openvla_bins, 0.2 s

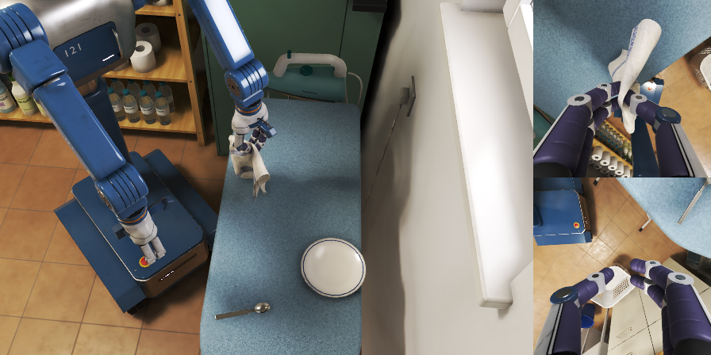R -258 151 1109, 0 57 82, 63 64 -44, 20, tips 0 -19 145, 12 18 146, -12 18 147. L -37 -77 1277, 2 56 83, -75 56 -35, 0, tips 0 8 146, 12 -5 147, -12 -5 148. Camera 2063, 0 -57 -82

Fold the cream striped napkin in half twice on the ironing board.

128 128 128 128 128 128 42 128 128 128 128 128 128 128 128 128 128 128 128 128 128 128 0 128 128 128 128 128 128 128 128 128
